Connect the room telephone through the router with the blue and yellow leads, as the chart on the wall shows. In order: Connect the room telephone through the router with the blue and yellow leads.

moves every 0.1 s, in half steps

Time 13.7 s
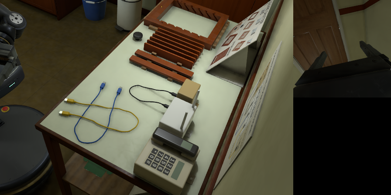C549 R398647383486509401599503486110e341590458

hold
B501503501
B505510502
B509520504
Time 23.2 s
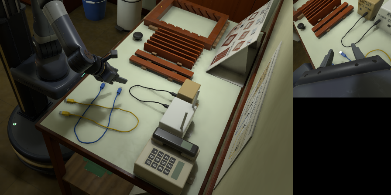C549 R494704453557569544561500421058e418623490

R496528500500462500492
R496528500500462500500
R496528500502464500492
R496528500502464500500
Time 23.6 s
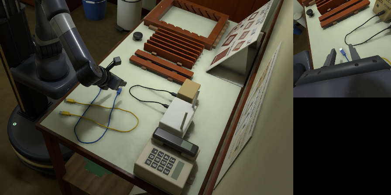C549 R494710453542569559581500442043e426627479

R496526500500464500494
R496522498500468500500
R496520498500474500497
R496516498500478500500
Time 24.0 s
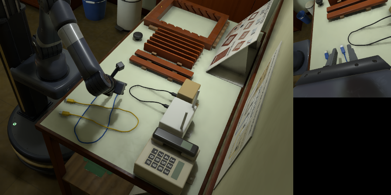C549 R493715453528569567592500462034e433631472

R498512500500484500500
R498508500500488500500
R498504500500492498500
hold
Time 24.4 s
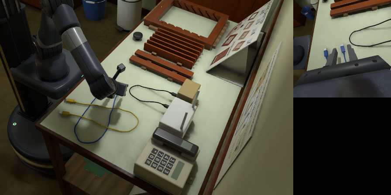C549 R493717453522569569595500470034e436634470

R498500500500500500497
R498500500500500500497
hold
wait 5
R498498502
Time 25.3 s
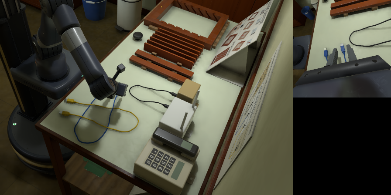C549 R493717453522569569595500470031e436634470

hold
hold
hold
R498504504
R498512508
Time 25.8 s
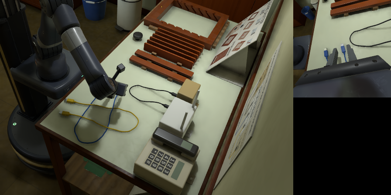C549 R493717453522569569595500470031e436633470

R501524514500498502500
R501536518502496502500
R499540516
R499538512500498500500
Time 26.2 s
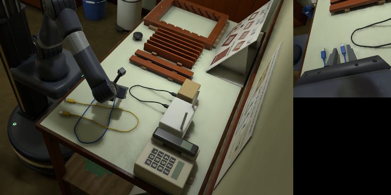C549 R493725457520568570596501471031e438635468

R498526506
R500516502
R498508500
hold
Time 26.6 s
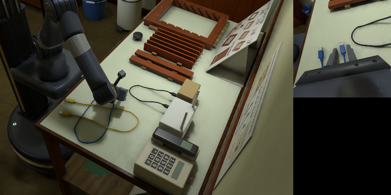C549 R493729457520568570596501472031e440636467

hold
R500498500500500500469
hold
hold
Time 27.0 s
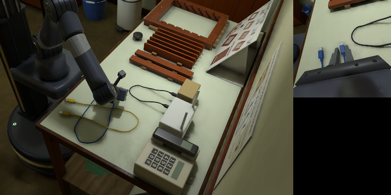C549 R493728457520568570596501472015e440636467

hold
hold
hold
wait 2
R498486500
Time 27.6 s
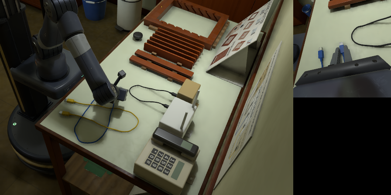C549 R493728457520568570596501472014e440636467

R500472500500504500500
R504460498498514500500
R510454493498526500500
R512456491498534500500
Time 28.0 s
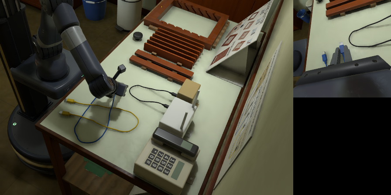C549 R495719456529569566591501459014e435633471

R512462491498536500500
R513464489498538500500
R515466487498538502500
R519470483498538502500
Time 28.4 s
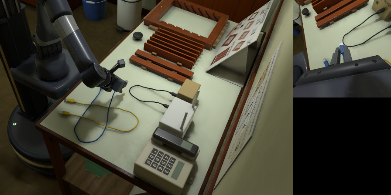C549 R498712453546570554576501435014e428628478

R521476481498538500500
R525482479498540500500
R525486477500538500500
R527490474500538498500
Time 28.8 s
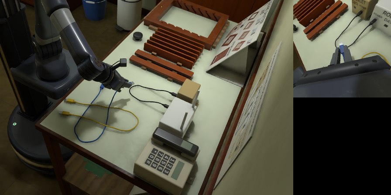C549 R503708448559571538554501416014e425625483

R528492470500538498500
R530496470500538498500
R532498468500540498500
R532500468500540498500
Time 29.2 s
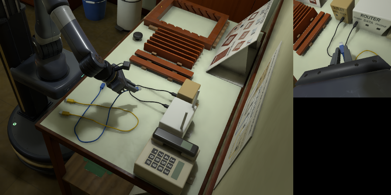C549 R510708441569570519526500404014e424625486

R532500468500538498500
R530502468500538498500
R530504468498538498500
R530504468498538500500
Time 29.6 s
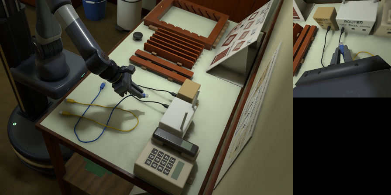C549 R517709434572569498498500400014e425625487

R528504468500538500500
R528504468500538498500
R526506470498538500500
R523506475498534500500
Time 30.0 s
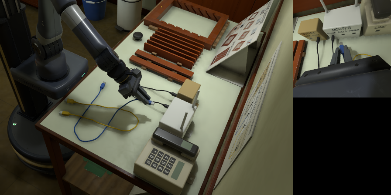C549 R523710428569569478470500405014e429625488

R519504479500528500500
R515504481500522500500
R511502485500518500500
R508502492500512500500
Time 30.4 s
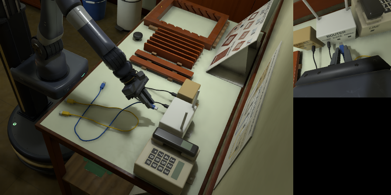C549 R527711424565569467455500411014e432626487

R506500496500508500500
hold
hold
hold
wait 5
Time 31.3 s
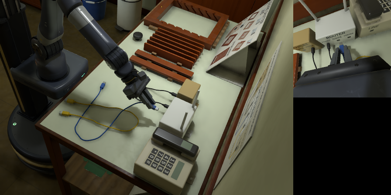C549 R527711423564569466453500412014e433627487

R502504500
R508512502
R516522503
R522530505
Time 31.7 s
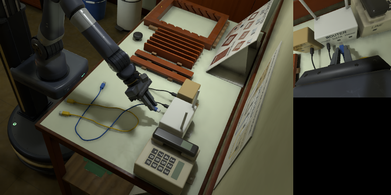C549 R530715424564569466453500412014e435628486

R524528503
R522522499
R518514495
R514506493
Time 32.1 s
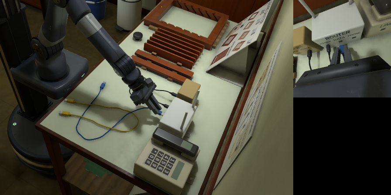C549 R535719423564569466453500412014e441630483

R512502493
R512500493
R512500493
R510500493
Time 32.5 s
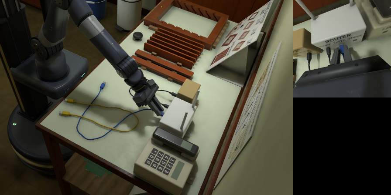C549 R537719422564569466453500412014e443632482

R508500496
hold
hold
hold
R512500493
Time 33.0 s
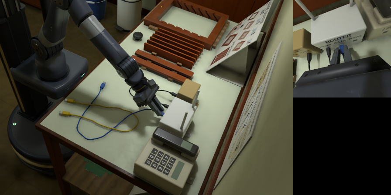C549 R537719422564569466453500412014e443632482

R517500491
R519500489
R523500487
hold
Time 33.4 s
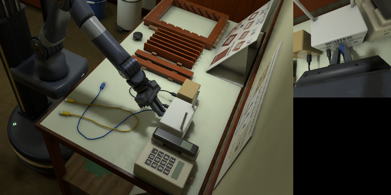C549 R539720421563570467453500412014e444633481

R516498491
R508498494
R502498498
R498498500
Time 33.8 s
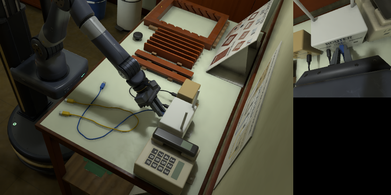C549 R539720421564569467453500412014e444632481

R496498500
hold
R496498500
hold
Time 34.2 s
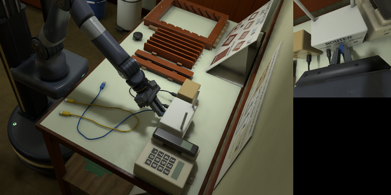C549 R539720421564569466453500412014e444632481

hold
R496498500500500500518
hold
hold
hold
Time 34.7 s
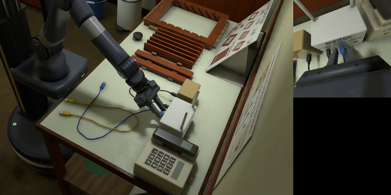C549 R538720421564569466453500412032e443632481

hold
hold
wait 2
R494488504
R486474507
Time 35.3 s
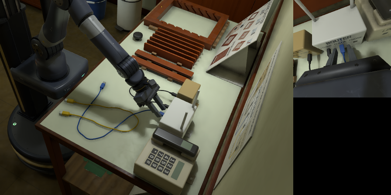C549 R538718422564569466453500412032e443632482

R477462513500490500500
R471456520500478500500
R465460524500470500500
R465472524500466500500
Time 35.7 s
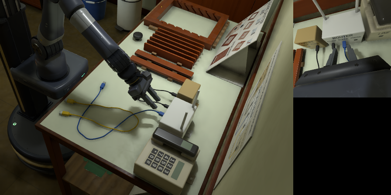C549 R531710426569569477469500405032e435628485

R463480526500462500500
R460486528502462500500
R458492529502462500500
R456496529500462502500
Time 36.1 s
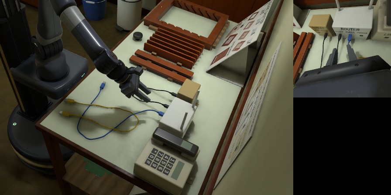C549 R522707433572569498497500400032e429626486

R454498529500462502500
R454500529500462502500
R453500527500464502500
R452500529500464502500
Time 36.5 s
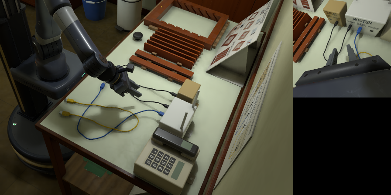C549 R512707439569570518525500403032e425625485

R452500529500462502500
R451500527500462502500
R451500527500464502500
R452500529500464502500
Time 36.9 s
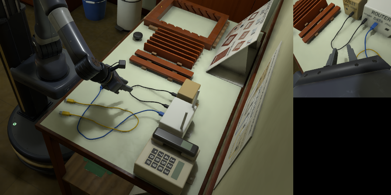C549 R502707445561571536551500414032e424625484

R452500529500462502500
R450502527500462502500
R451504525500462502500
R451506525500464500500
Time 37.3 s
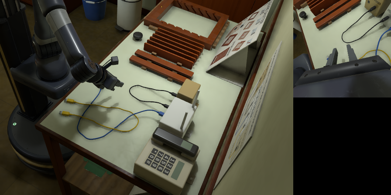C549 R491708451547572551573500432032e423625483

R451510527500462500500
R453512525502462500500
R457516523502464500500
R459518520502466500500
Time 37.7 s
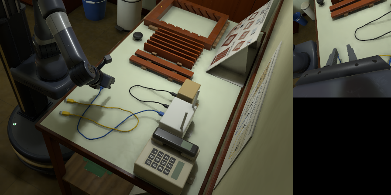C549 R481711456532571563589500455032e424626481

R463518518504470500500
R469516516504474500500
R475514514502480500500
R481512509502484500500
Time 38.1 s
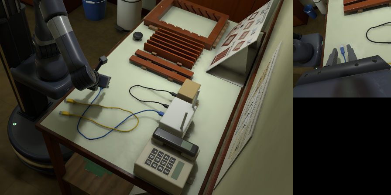C549 R475715459520570569596501471032e425627478

R486508507502488500500
R492504504
R496502502500496500500
hold
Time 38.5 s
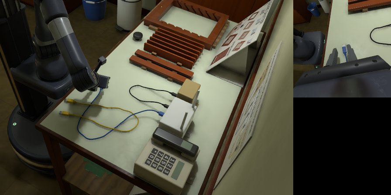C549 R473716460517569570597501476032e426628477

hold
hold
hold
R498506502500502500500
R500514506500504500500
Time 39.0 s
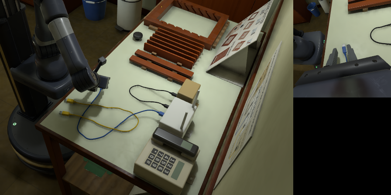C549 R473717460517569570597501475032e426628477

R501528510500506500500
R503540512498506498500
R503542510
R500538508500504500500
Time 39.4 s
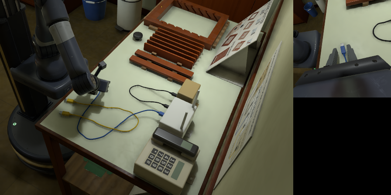C549 R474725463520569569596500472032e428629475

R500528504
R500518500
R500508500
hold
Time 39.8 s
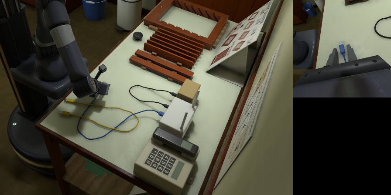C549 R474729463521569569596500471032e429630473

hold
R498500500500500500468
hold
hold
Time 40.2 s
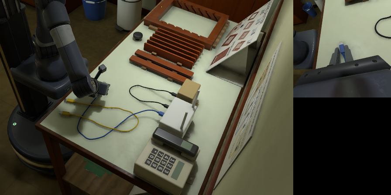C549 R474729463521569569596500471015e429630473

hold
hold
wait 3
R500486500
R502472504500502500500
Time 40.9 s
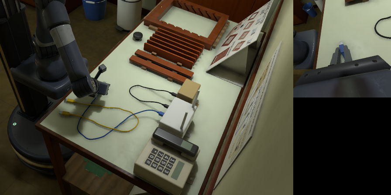C549 R474728463521569569596500471014e429630474

R515472517498514500500
R530480532498526500500
R540486540498534500500
R545490541498536500500
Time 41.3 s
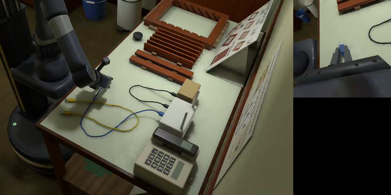C549 R480723469532570564589500455014e425626482

R546492537498538500500
R548490531498540502500
R549488523498538502500
R553488515498538500500
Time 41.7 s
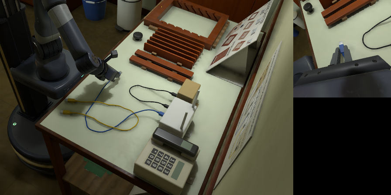C549 R491721476547572551573501431014e421623492

R557486509498538500500
R558484505500538500500
R560484498500538498500
R560484492500538498500
